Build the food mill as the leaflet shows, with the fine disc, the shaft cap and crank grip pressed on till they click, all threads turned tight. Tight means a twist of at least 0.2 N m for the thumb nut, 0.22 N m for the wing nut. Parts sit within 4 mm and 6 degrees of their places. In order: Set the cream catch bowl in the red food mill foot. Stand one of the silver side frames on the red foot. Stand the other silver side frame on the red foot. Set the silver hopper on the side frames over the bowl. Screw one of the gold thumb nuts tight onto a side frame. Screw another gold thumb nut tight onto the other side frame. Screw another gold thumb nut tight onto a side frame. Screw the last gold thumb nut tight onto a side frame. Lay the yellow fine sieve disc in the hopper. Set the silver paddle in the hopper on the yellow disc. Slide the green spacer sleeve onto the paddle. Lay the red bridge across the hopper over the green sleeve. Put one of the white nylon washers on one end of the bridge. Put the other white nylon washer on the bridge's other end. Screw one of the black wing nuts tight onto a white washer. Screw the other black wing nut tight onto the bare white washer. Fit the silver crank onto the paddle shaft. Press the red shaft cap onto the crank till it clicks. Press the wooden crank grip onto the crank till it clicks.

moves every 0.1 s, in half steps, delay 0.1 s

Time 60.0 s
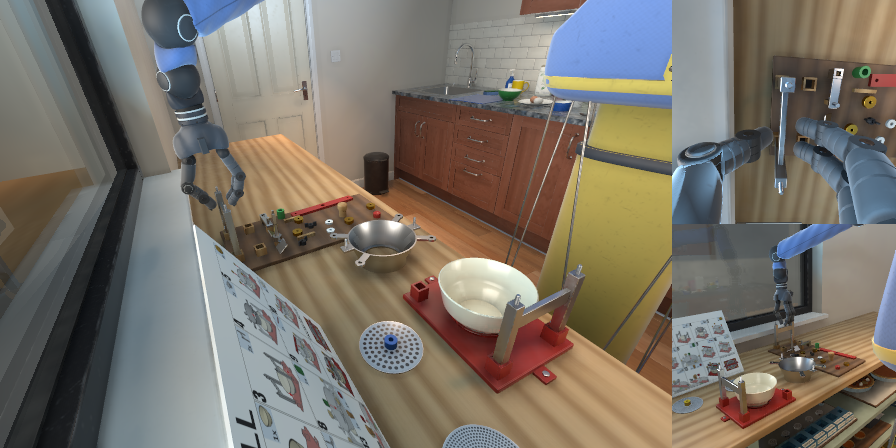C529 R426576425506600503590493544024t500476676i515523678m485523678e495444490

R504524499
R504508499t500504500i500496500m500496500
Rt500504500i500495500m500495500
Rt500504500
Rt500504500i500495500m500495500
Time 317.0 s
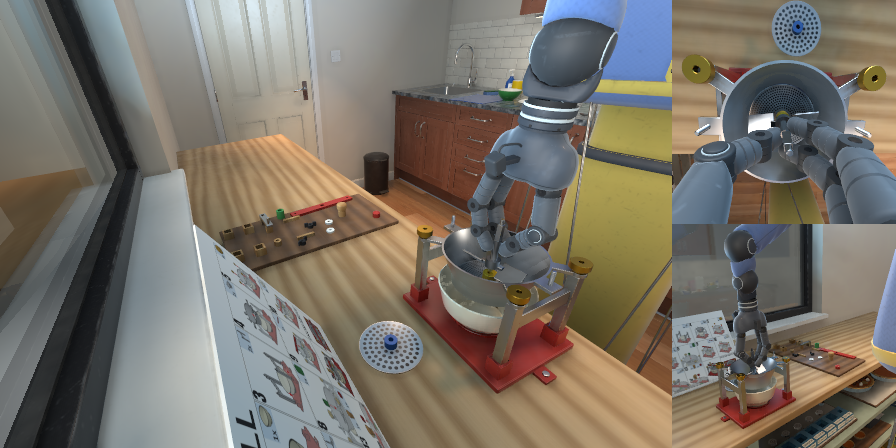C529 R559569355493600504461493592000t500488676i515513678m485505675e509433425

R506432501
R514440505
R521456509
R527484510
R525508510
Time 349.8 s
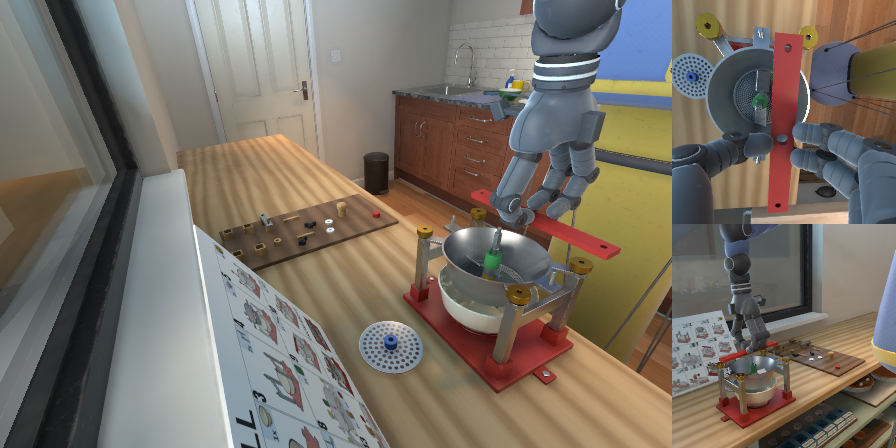C529 R567558352510599505590489541018t500477659i515518660m485518660e507431431

R473498508
R461500516498500500500
R459502516
R470508511e490504525
R484510504e496504509
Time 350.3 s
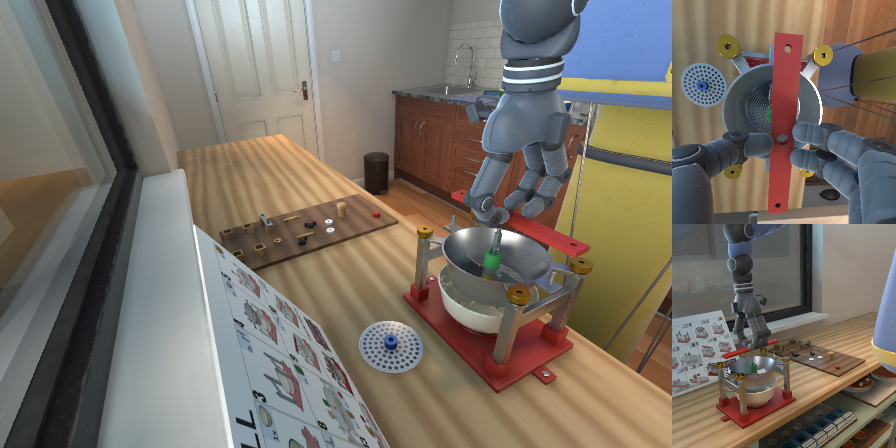C529 R558559355510599504590489542018t500477659i515518660m485518660e505431437

R498508500e499504502
hold
R504496499
hold
hold
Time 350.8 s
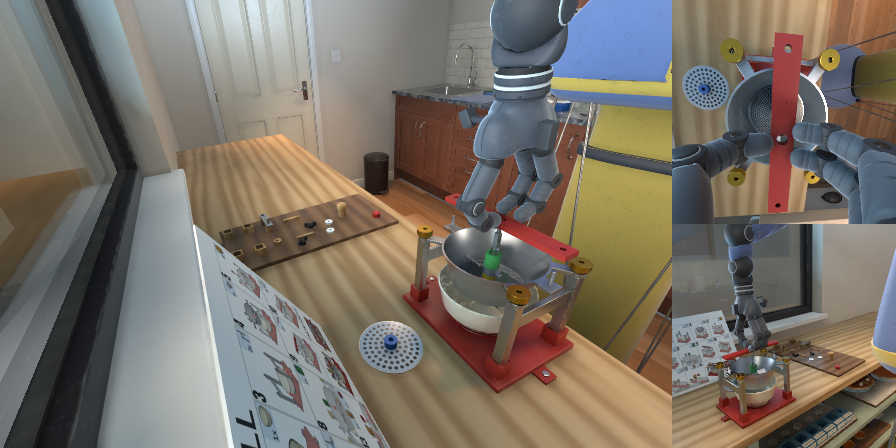C529 R557560355510599504590489541018t500477659i515518660m485518660e504432438

hold
hold
R504498499
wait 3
R502500500
R502502500500502500500
R504502499
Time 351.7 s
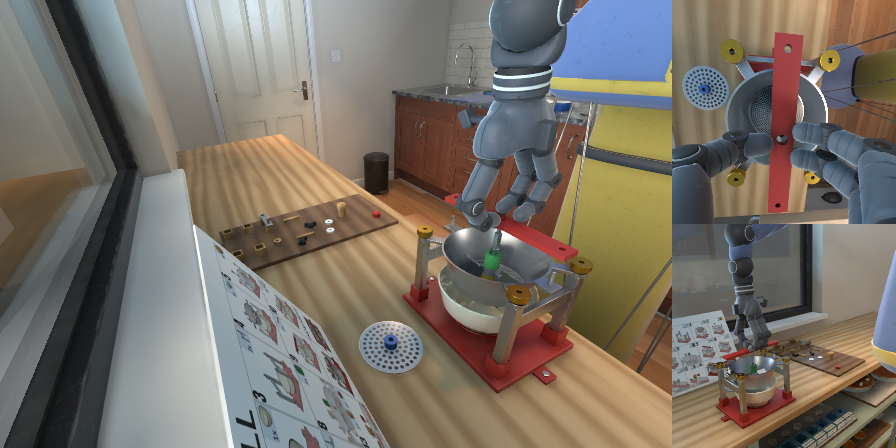C529 R557560355510599504590489541018t500477659i515518660m485518660e504432438

R504502499
R504504499
R504504499
R504504499
R502506501
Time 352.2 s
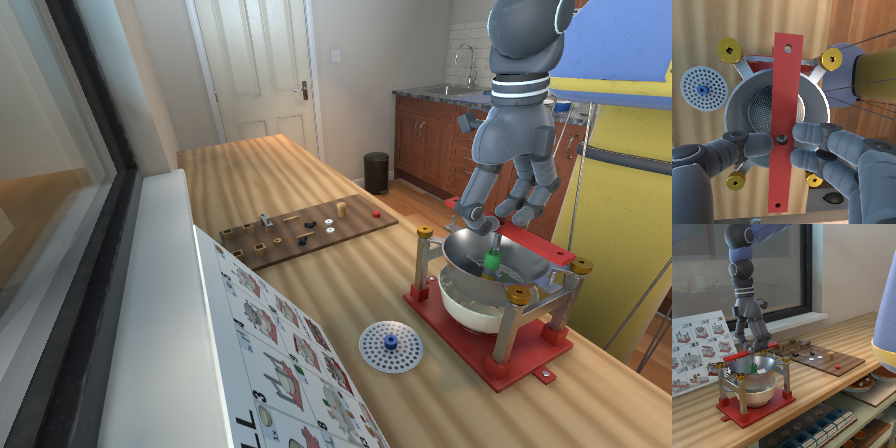C529 R557562355510599504591489541018t500477659i515518660m485518660e504433438

R502508501
R504510499
R504510499
R504510501
R504508501
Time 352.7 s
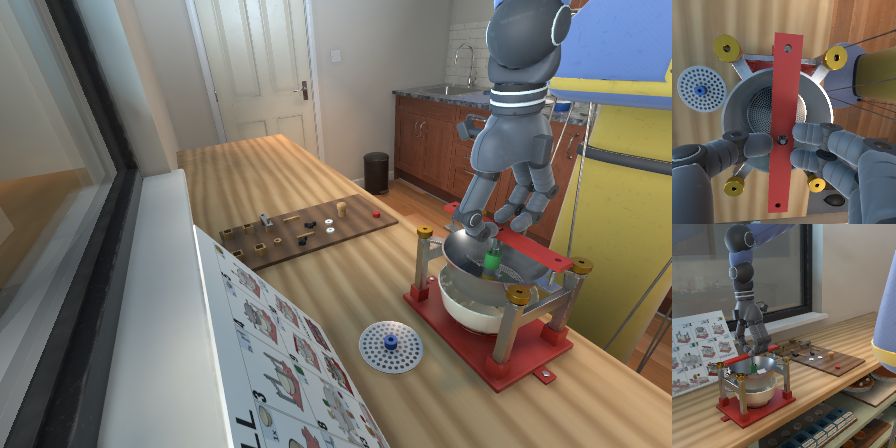C529 R557565355510599504591489541018t500477659i515518660m485518660e504435438

R504508501
R502510500
R502510500
R502508500
R504508499
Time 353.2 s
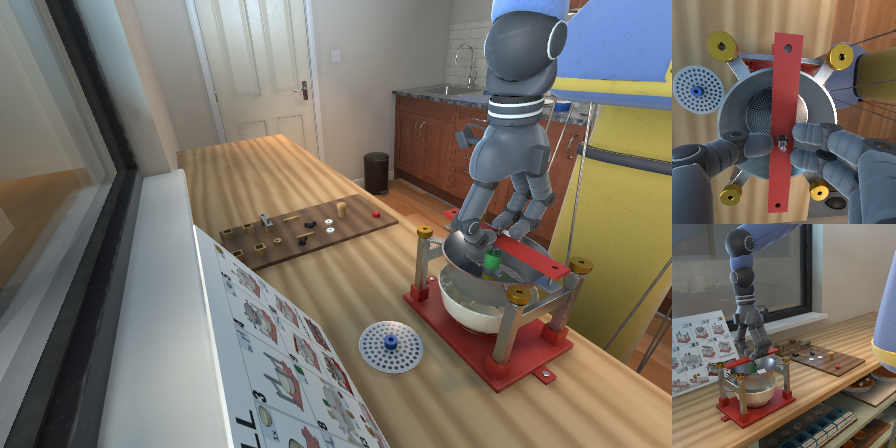C529 R557568355510599504591489541018t500477659i515518660m485518660e504438437

R504510499
R504510499
R502508500
R502504500
R504504499
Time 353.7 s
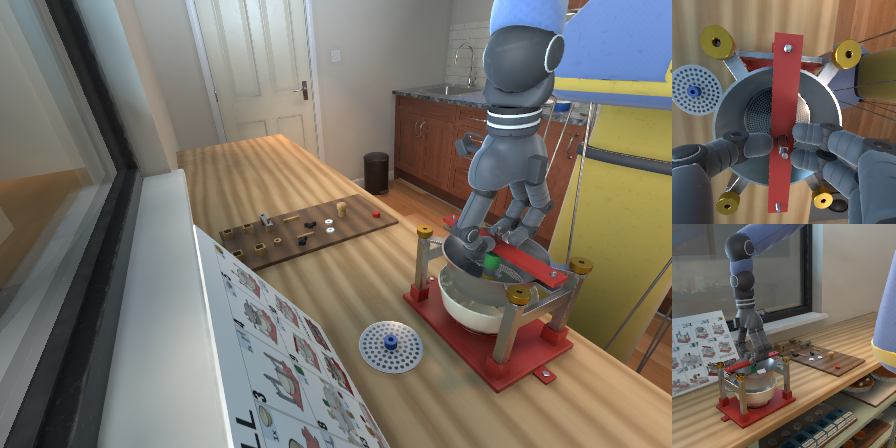C529 R557571355510599504591489541018t500477659i515518660m485518660e504440437

R504504499
R502496500
hold
R504498499
hold
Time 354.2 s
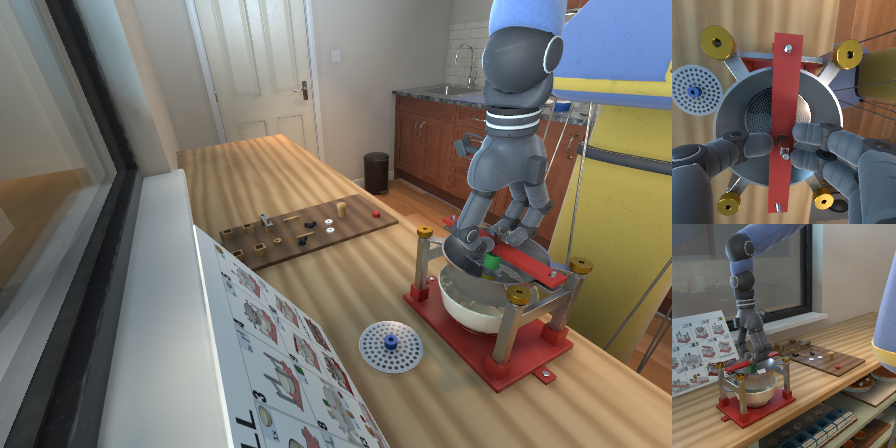C529 R557571355510599504591489541018t500477659i515518660m485518660e504440437

hold
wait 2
R504500499
R502502500
R502504500
R504508499
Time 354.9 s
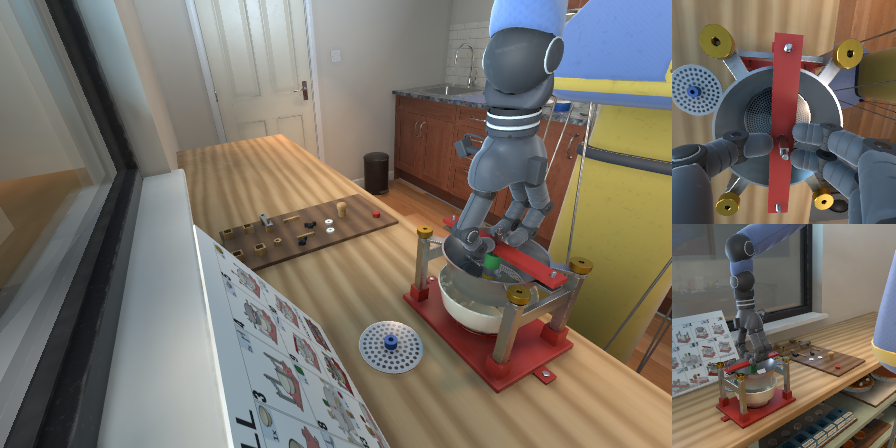C529 R557571355510599504591489541018t500477659i515518660m485518660e504440437

R502498500
hold
hold
hold
hold
R504498499
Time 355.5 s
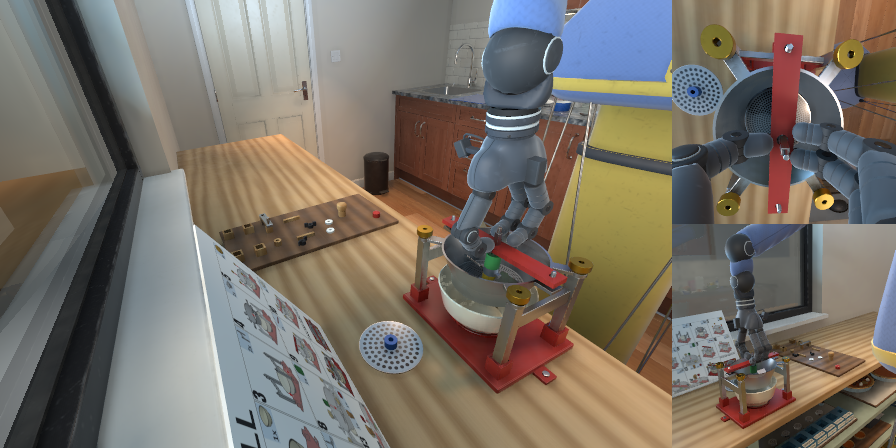C529 R557571355510599504591489541018t500477659i515518660m485518660e504440437

hold
R504500499
R504502499
R504504499
R504506499
R504508501
R502498500
hold
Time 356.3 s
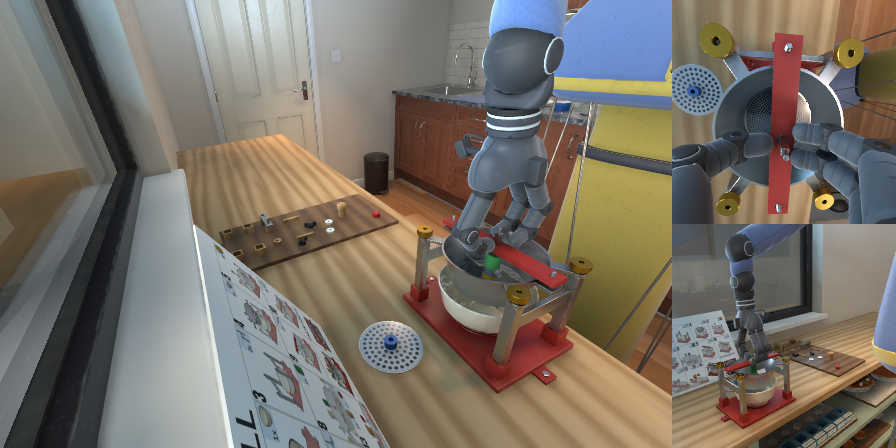C529 R557571355510599504591489541018t500477659i515518660m485518660e504440437

R504498499
hold
hold
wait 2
R504500499t500512493i500491496
hold
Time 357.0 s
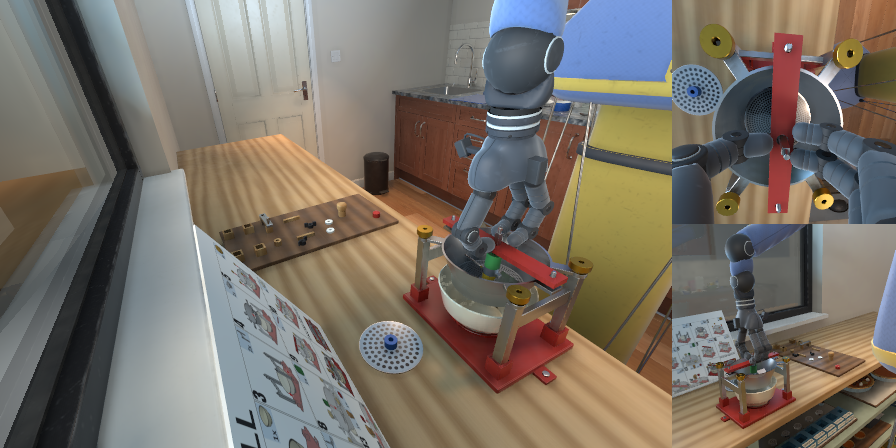C529 R557571355510599504591489541018t500477659i515518660m485518660e504440437

R504502501
hold
R502502500
R502498500
R504498501
